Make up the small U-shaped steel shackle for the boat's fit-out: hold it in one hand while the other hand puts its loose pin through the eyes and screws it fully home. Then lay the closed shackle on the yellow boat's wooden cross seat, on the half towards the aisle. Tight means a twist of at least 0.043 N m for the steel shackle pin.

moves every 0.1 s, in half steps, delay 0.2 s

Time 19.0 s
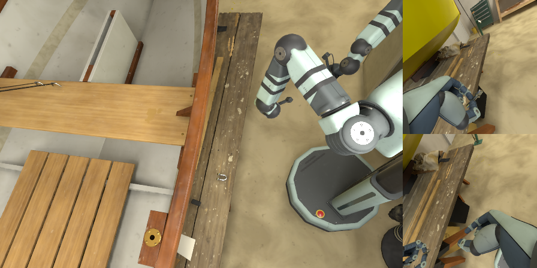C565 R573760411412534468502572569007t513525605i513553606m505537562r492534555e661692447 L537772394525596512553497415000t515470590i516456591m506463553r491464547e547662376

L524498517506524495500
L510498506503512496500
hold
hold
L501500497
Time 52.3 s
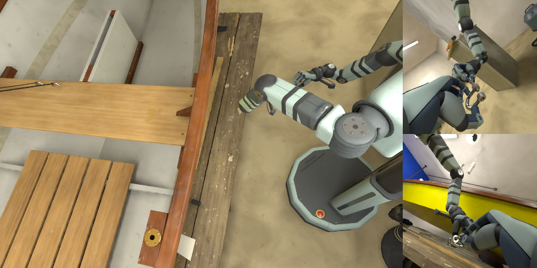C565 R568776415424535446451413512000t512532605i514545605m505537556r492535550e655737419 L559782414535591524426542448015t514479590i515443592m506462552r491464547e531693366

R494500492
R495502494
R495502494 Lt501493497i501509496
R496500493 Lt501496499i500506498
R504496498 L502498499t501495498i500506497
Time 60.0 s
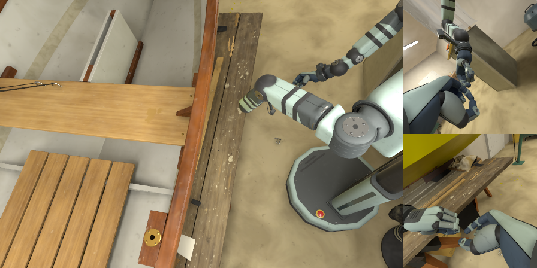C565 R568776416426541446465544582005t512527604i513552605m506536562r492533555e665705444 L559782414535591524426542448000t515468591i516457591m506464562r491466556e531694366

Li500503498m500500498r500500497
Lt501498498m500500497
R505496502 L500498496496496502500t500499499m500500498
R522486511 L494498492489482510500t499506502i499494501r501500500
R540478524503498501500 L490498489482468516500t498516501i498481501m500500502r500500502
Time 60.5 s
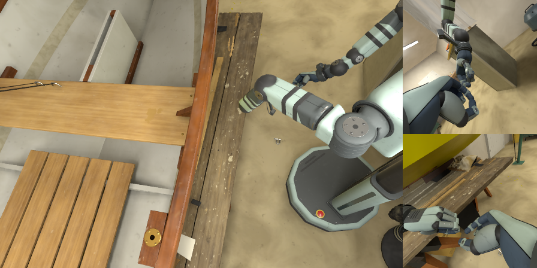C565 R568776416426541446465544582005t512527604i513552605m506536562r492533555e665705444 L559782414535591524426542448000t514466591i516457591m506464561r491466554e531694366

R553472533510494506500 L493498490476456519500t499522500i497476500
R560468536518490513500 L499500498475446517500t498518499i498480499
R557470536529484521500 L508506507479440511500t499511499m499500501
R551474532536480526500 L517510516485438506500t500504500
R547476530539480527500 L522510520487436505500t501502500
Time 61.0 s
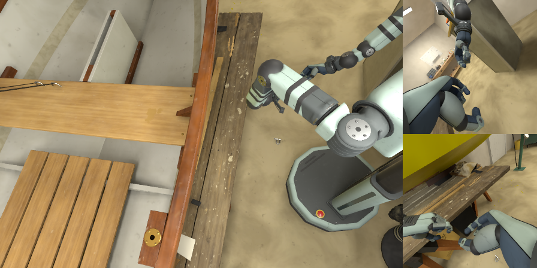C565 R579770423427541446459537584005t512527604i513552605m506536562r492533555e677700445 L556783413516597516444522420023t513485591i513436592m506464562r491466555e535679371

R546476528540478529500 L521510523488436506500
R548476527540478529500 L522510520488436506500
R548478527539478527500 L523510522488436504500
R546478528539478527500 L521510523488436504500
R543476527540478529500e521510489 L518510522489436506500
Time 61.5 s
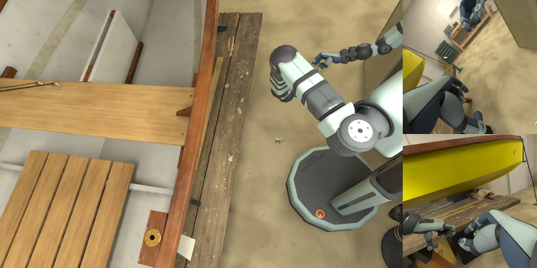C565 R592764432426542447439493579005t512527604i513552605m506536562r492533555e690699442 L561787418504600507500507400030t513490591i513432591m505464562r491466555e545673377

R543476527539480527500 L514508518493434504500
R545476526539480527500 L510506511496432502500
R545476526539478527500 L509506504498432501500
R545476526537478528500 L509506504500434500500e532566506
R543476525537478528500 L507508505500434500500e533566503
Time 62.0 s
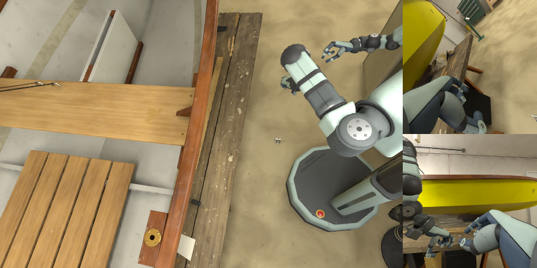C565 R605758441426543448433451555005t512527604i513552605m506536562r492533555e696700440 L566789424500600501557500418030t513490591i513432591m505464562r491466555e554681382

R539480523535480524500 L504508503498436501500e550558505
R534482518531482520500 L507504501499442503500e556546504
R530484514525484518500e496544480 L507502501501450502500
R523486510521488514500e500544478 L506502499500460500500
R516490505515492510500e500534482 L504502498500472500500
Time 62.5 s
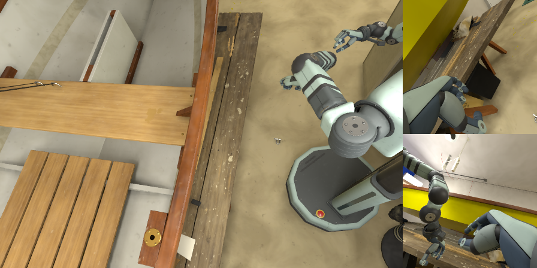C565 R616752448426543448441422521005t512527604i513552605m506536562r492533555e694708438 L568791426500600500593500464030t513490591i513432591m505464562r491466555e565695384

R504492500e497520490
hold
R498496496 L497498499500500500500
hold
hold
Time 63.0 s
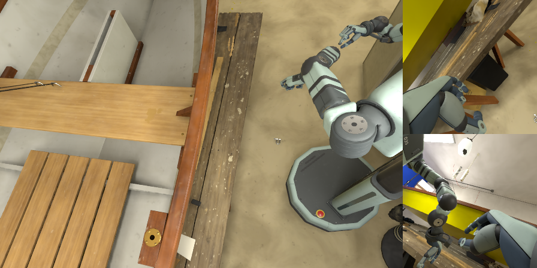C565 R620751451426542448446416508005t512527604i513552605m506536562r492533555e695714434 L569791426500600500599500485030t513490591i513432591m505464562r491466555e572700384

hold
hold
R497496495 L500498496
R496494493 L497498495
hold
hold
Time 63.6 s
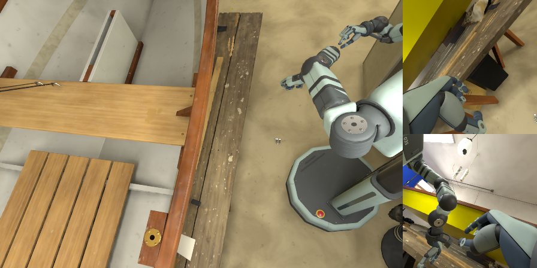C565 R620751451426542447446416508005t512527604i513552605m506536562r492533555e695714434 L569791426500600500599500485030t513490591i513432591m505464562r491466555e572700384

hold
R500500496 L498500496
R500504496e497510499 L498506496e501514497
R499512494e498518501 L500514496e502522499
R498518496e498524501 L500520496e502526499
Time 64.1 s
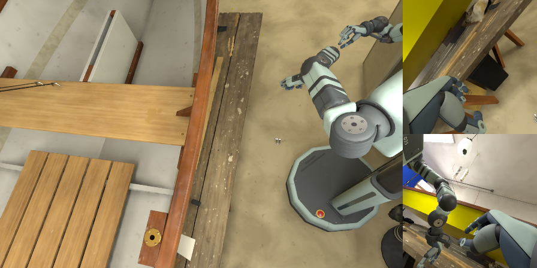C565 R620751450426542448446416508005t512527604i513552605m506536562r492533555e695714434 L569792426500600500599500485030t513490591i513432591m505464562r491466555e572700384

R498526496e500532500 L501526497e503530501
R500532496e499538498 L499534498e503538501
R500540496e496546497 L499540498e504542500
R498544496e493554495 L499546498e506548499
R498548496e492558493 L501548497e508550498
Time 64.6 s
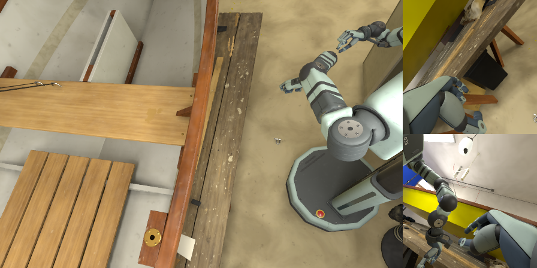C565 R620758450426542448446416508005t512527604i513552605m506536562r492533555e695720434 L569800426500600500599500486030t513490591i513432591m505464562r491466555e572707383

R499542498e495550496 L501542497e506544499
R500536496e500542500 L498536496e503540501
R500536496e497542499 L498538496e503542501
R498536496e497542499 L498538496e504542500
R498534496e498540501 L501534497e503540501
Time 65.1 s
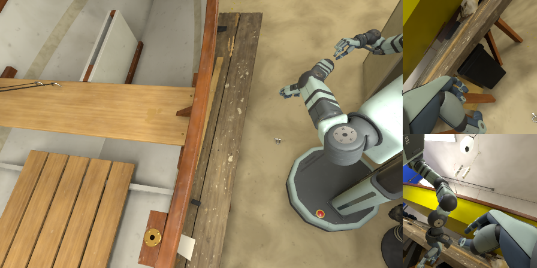C565 R620771450426542448446416508005t512527604i513552605m506536562r492533555e694733433 L569812426500600500599500485030t513490591i513432591m505464562r491466555e572719383

R498538496e497546499 L501540497e504544500
R498540496e499546498 L499540498e504544500
R500540496e499546498 L499540498e504544500
R500536496e498542501 L501538497e503542501
R498540496e497546499 L500542496e503544501
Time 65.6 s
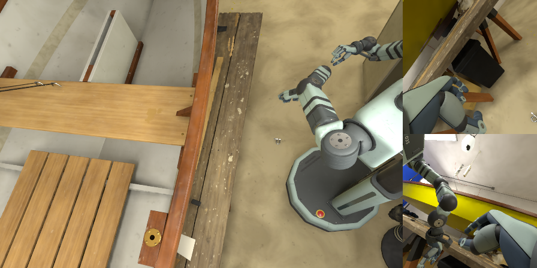C565 R620782450426542447446416508005t512527604i513552605m506536562r492533555e694745433 L569823426500600500599500486030t513490591i513432591m505464562r491466555e573730383

R499538498e499544498 L498540496e502544499
R500538496e499542498 L499536498e502542499
R500534496e497540499 L499536498e503540501
R498536496e497542499 L501538497e504540500
R498536496e497542499 L501536497e503540501
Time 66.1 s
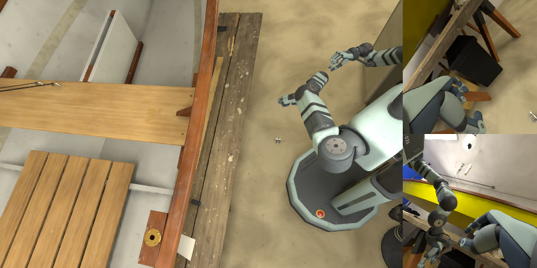C565 R620793450426542448446416508005t512527604i513552605m506536562r492533555e694756433 L569834426500600500599500486030t513490591i513432591m505464562r491466555e572742383

R500536496e500542500 L499536498e503540501
R499538498e499544498 L499540498e503542501
R498538496e499544498 L499540498e502544499
R498536496e497540499 L499536498e502540499
R501534497e498540501 L498534496e503538501
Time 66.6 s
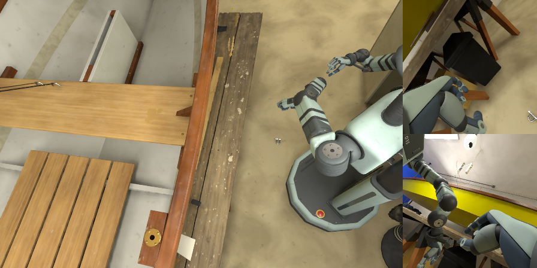C565 R620804450426542448446416508005t512527604i513552605m506536562r492533555e694767433 L569845426500600500599500485030t513490591i513432591m505464562r491466555e573752383

R500536496e498542501 L501538497e503540501
R498538496e500544500 L501540497e502544499
R498542496e498548496 L499542498e504546498
R501538497e499544498 L499538498e502542499
R501536497e498542501 L501538497e503542501
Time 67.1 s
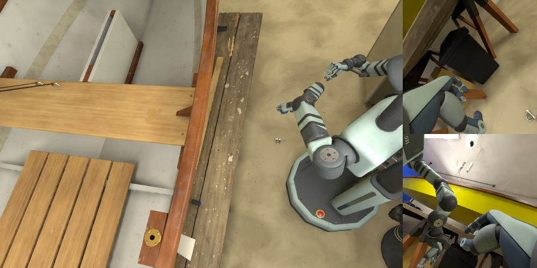C565 R620815450426542448446416508005t512527604i513552605m506536562r492533555e694777434 L569856426500600500599500485030t513490591i513432591m505464562r491466555e573763383

R499540498e497546499 L499542498e503544501
R498544496e496548497 L499544498e504546498
R498538496e499542498 L499538498e502542499
R498534496e500538500 L499534498e500538500
R501534497e498540501 L499536498e503540501
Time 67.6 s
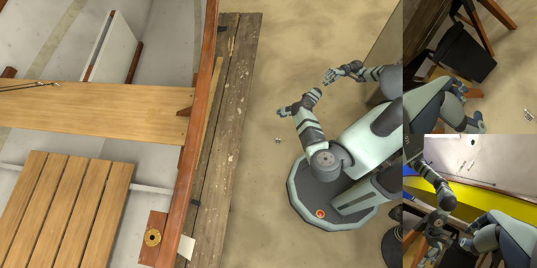C565 R620827450426542447446416508005t512527604i513552605m506536562r492533555e694789433 L569868426500600500599500485030t513490591i513432591m505464562r491466555e573775383

R501534497e501540502 L501536497e500540500
R498528496e505532504 L501530497e496536502
R498522496e504524503 L499522498e498528501
R499514498e500518500 L499514498e500518500
R500508496e497512499 L499508498
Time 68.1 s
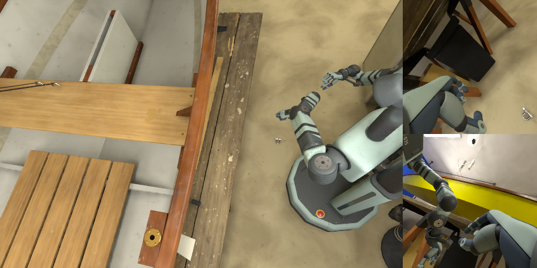C565 R620836450426542447446416508005t512527604i513552605m506536562r492533555e695799434 L569877426500600500599500485030t513490591i513432591m505464562r491466555e572785383

R500502496
hold
hold
hold
R499500498 L501502497
R499504498e497510499 L501506497e504508500
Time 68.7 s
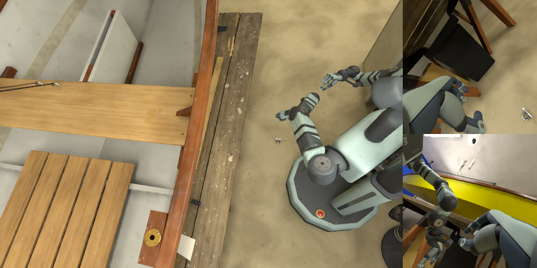C565 R620838450426542448446416508005t512527604i513552605m506536562r492533555e695801434 L569879426500600500599500485030t513490591i513432591m505464562r491466555e572788383

R500512496e500516500 L499512498e503516501
R500520496e500524500 L499520498e502522499
R499526498e499530498 L499526498e502530499
R499532498e497538499 L501534497e504536500
R499540498e497546499 L499540498e504544500
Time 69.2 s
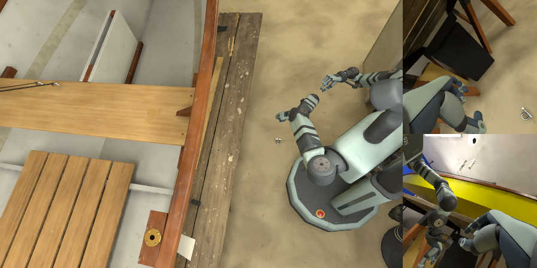C565 R620841450426542448446416508005t512527604i513552605m506536562r492533555e695804434 L569883426500600500599500485030t513490591i513432591m505464562r491466555e572790383

R499546498e496552497 L500546500e504550500
R501552497e495558494 L499552498e505554497
R499548498e495554494 L501548497e506550499
R498540496e496546497 L499540498e504544500
R498536496e497542499 L499538498e504540500
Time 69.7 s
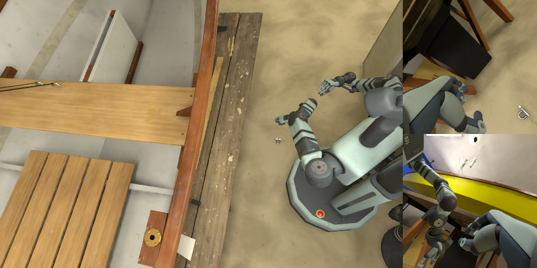C565 R620854450426542448446416508005t512527604i513552605m506536562r492533555e694816434 L569895425500600500599500486030t513490591i513432591m505464562r491466555e572802383

R499534498e498540501 L499536498e503540501
R499536498e498542501 L502538499e502542499
R501540497e499544498 L499540498e502544499
R501538497e499544498 L499538498e502542499
R499534498e498540501 L499536498e502540499
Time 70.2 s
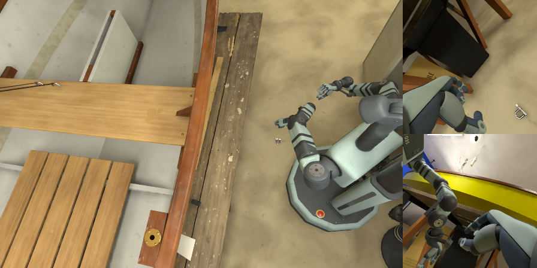C565 R620865450426542448446416508005t512527604i513552605m506536562r492533555e694828434 L569906426500600500599500486030t513490591i513432591m505464562r491466555e573813383

R498536496e498540501 L499536498e503540501
R499536498e500540500 L499536498e503540501
R499538498e499544498 L500540500e504542500
R499540498e497544499 L500540500e504544500
R499538498e500542500 L501538497e500542500
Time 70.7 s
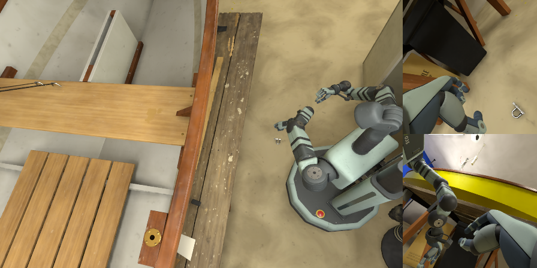C565 R620876450426542448446416508005t512527604i513552605m506536562r492533555e694838434 L569917425500600500599500485030t513490591i513432591m505464562r491466555e573824383

R499538498e499544498 L501540497e502544499
R501536497e500540500 L499536498e502540499
R501538497e497542499 L500538500e503542501
R499538498e498542501 L500538500e502542499
R499540498e497544499 L499542498e502544499
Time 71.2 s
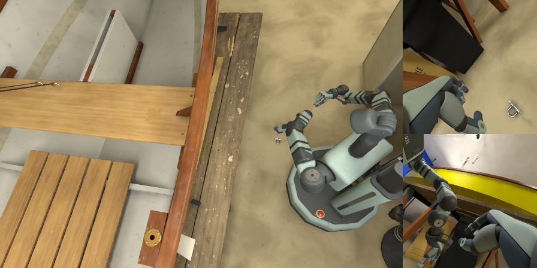C565 R620887450426542448446416508005t512527604i513552605m506536562r492533555e694850433 L569928425500600500599500485030t513490591i513432591m505464562r491466555e573835383

R499536498e500542500 L499538498e502542499
R499538498e499542498 L499540498e502542499
R499536498e500540500 L500536500e503540501
R499540498e497544499 L500540500e503542501
R499538498e499544498 L500540500e502544499
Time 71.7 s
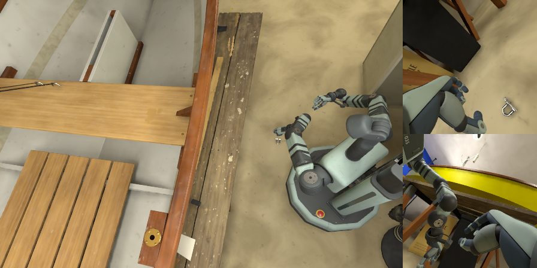C565 R620898450426542448446416508005t512527604i513552605m506536562r492533555e694861433 L569939425500600500599500486030t513490591i513432591m505464562r491466555e573847383

R501538497e499542498 L501538497e502542499
R501534497e500538500 L499534498e500538500
R499536498e498540501 L499536498e502538499
R499536498e497542499 L500538500e503542501
R499538498e499542498 L500538500e503542501
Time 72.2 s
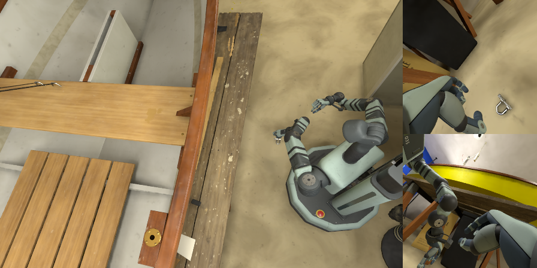C565 R620909450426542448446416508005t512527604i513552605m506536562r492533555e694872433 L569950425500600500599500486030t513490591i513432591m505464562r491466555e573857383

R499538498e499542498 L500538500e502542499
R499536498e500540500 L500536500e502540499
R499530498e502532504 L499532498e498536501
R500522500e505524506 L499524498e495528503
R502514499e504518503 L500516500e498520501
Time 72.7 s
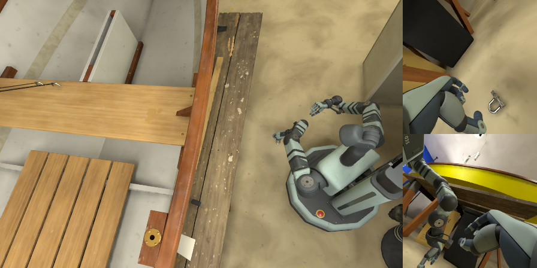C565 R620920450426542447446416508005t512527604i513552605m506536562r492533555e694882433 L569961426500600500599500485030t513490591i513432591m505464562r491466555e573868383

R501506497e500510500 L500508500e500512500
hold
R499500498
hold
hold
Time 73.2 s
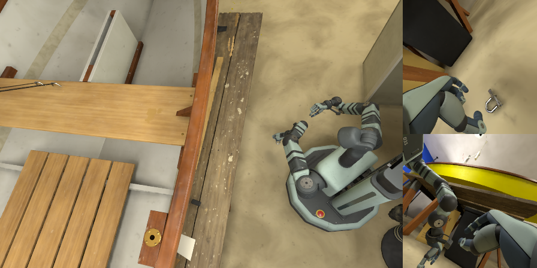C565 R620922450426542448446416508005t512527604i513552605m506536562r492533555e695886434 L569964425500600500599500485030t513490591i513432591m505464562r491466555e572873383

R499500498
R499508498e500512500 L502508499e502510499
R499524498e500526500 L500524500e502526499
R499536498e500538500 L499536498e502538499
R500536500e500540500 L499538498e500540500
R502528499e500532500 L500528500e500532500
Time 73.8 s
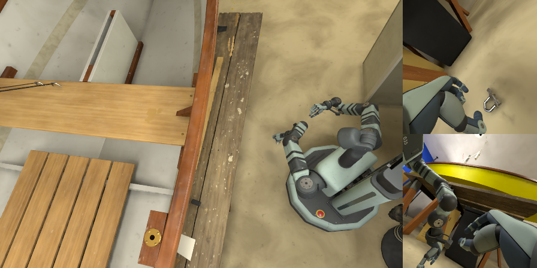C565 R620925450426542448446416508005t512527604i513552605m506536562r492533555e695889434 L569966426500600500599500485030t513490591i513432591m505464562r491466555e572875383

L500512500
R499500498
hold
hold
hold
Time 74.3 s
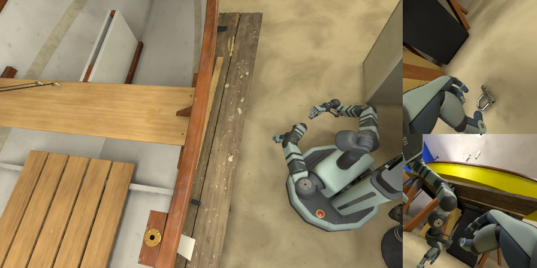C565 R620931450426542448446416508005t512527604i513552605m506536562r492533555e695895434 L569972425500600500599500485030t513490591i513432591m505464562r491466555e572881384

L497506499500502500500
L494516497500504500500
L494522497500504500500
L495524498501504502500
L497522499
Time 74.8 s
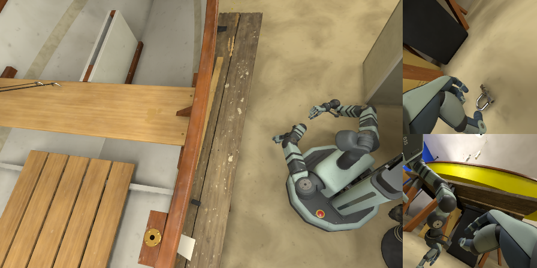C565 R620932450426542448446416508005t512527604i513552605m506536562r492533555e695895434 L568974425500600500599500484030t513490591i513432591m505464562r491466555e572882383

L499518498
L500510500
hold
hold
hold
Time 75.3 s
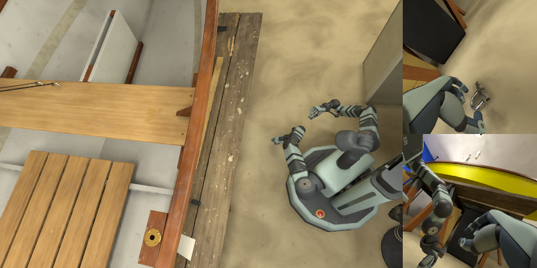C565 R620932450426542448446416508005t512527604i513552605m506536562r492533555e695895434 L568980425499600500598501482030t513490591i513432591m505464562r491466555e573886382

hold
hold
L501500502
hold
hold
L500498500
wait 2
Le490512494
Le480524488
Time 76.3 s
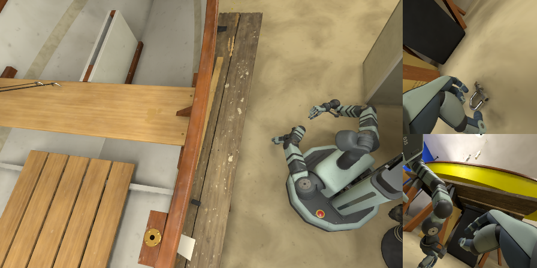C565 R620932450426542448446416508005t512527604i513552605m506536562r492533555e695895434 L568980425499600500598501482030t513490591i513432591m505464562r491466555e574886382

L500500500e481526485
Le485526485
L500498500502500499500e484526486
Le481526485
Le484528483
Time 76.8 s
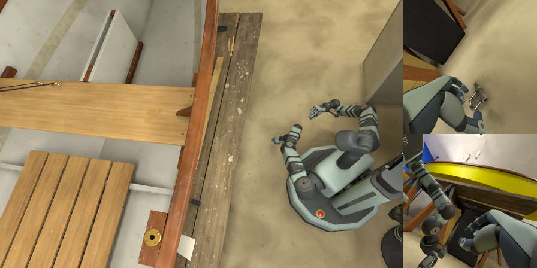C565 R620932450426542448446416508005t512527604i513552605m506536562r492533555e695895434 L568980425499600500598501483030t513490591i513432591m505464562r491466555e570892379

L500500500e488528481
Le488528481
Le489530479
L500498500e488530477
L501498502e490530476
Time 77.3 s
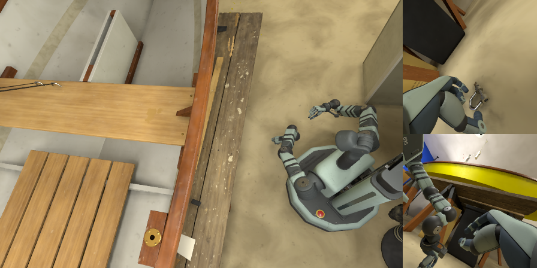C565 R620932450426542447446416508005t512527604i513552605m506536562r492533555e695895434 L568980425500600500598500483030t513490591i513432591m505464562r491466555e566899375

Le489532474
Le488532473
L499502498
L498504496
L499506498501500497500
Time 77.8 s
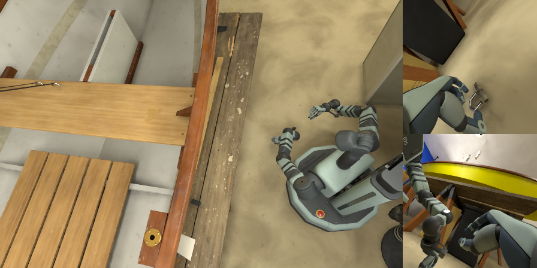C565 R620932450426542448446416508005t512527604i513552605m506536562r492533555e695895434 L568980425500600500599500483030t513490591i513432591m505464562r491466555e563907368

L499508498
L500508500
L500508500
L500508500
L500508500
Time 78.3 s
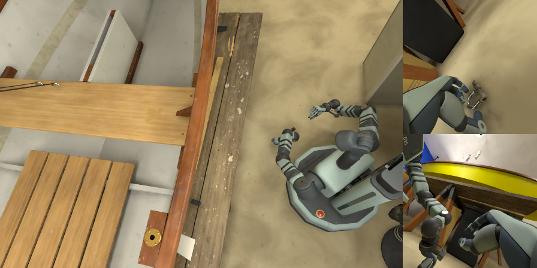C565 R620932450426542448446416508005t512527604i513552605m506536562r492533555e695895434 L568982425501600500599499483030t513490591i513432591m505464562r491466555e562908367

L500498500
hold
hold
hold
hold
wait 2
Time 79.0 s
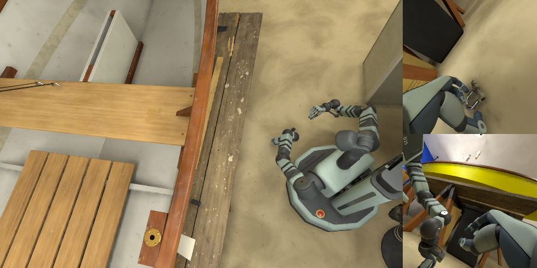C565 R620932450426542448446416508005t512527604i513552605m506536562r492533555e695895434 L567983425501600500599499483030t513490591i513432591m505464562r491466555e563908367

L502500499
L504500498
hold
L502502499
hold
Lt500501500
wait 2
Lt501498500i500502501
Lt501495500i500505501
hold
L501500497t500495500i500505500
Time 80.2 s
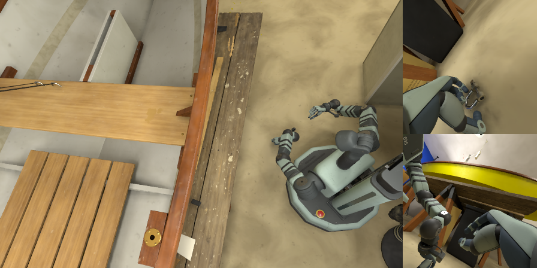C565 R620932450426542448446416508005t512527604i513552605m506536562r492533555e695895434 L568983425501600500598499483029t513489591i513432591m505464562r491466555e563908367

Lt500497500i500505500
Li500505500
L500500500i501505500
Li501505500
Lt501498500i501505500
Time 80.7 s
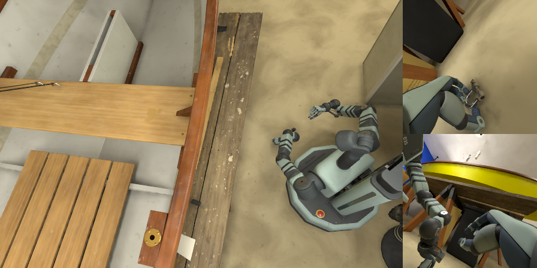C565 R620932450426542448446416508005t512527604i513552605m506536562r492533555e695895434 L568983425501600500599499483019t513483591i514438592m505464562r491466555e563908367

Lt501496500i501505500
Li500501500
Lt500498499i500503499
Lt500494497i501507497m501500498r500500498
Lt501490496i502511495m501500497
Lr500500498
L500500500t501489497i502512496m500500497r500500498
Lm500500497r500500498
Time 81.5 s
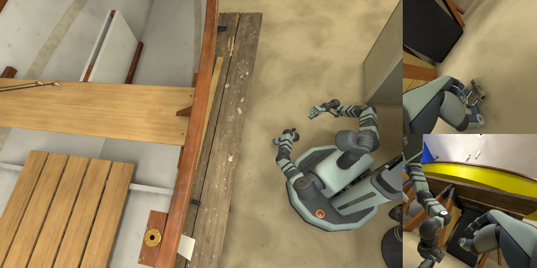C565 R620932450426542448446416508005t512527604i513552605m506536562r492533555e695895434 L568983425501600500598499483014t514480590i515443591m506464560r491466553e563908367

L500500500r500500498
L500502500m500500497r500500498
hold
Lm500500497r500499498
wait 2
L499472498500504500500m500499499r500499498
L498444496500510500500e488516481
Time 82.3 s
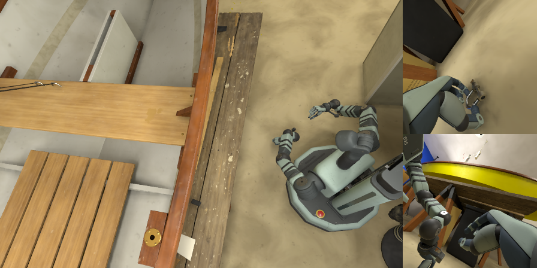C565 R620932450426542448446416508005t512527604i513552605m506536562r492533555e695895434 L568983425501600500598499483014t514480590i515443591m506464554r491465549e563908367

L490438494503528501500e471528461
L482448487503544501500e447526451
L480460483503554501500e426510449
L482470482502556499500e407486452
L483476484502556499500e395458463
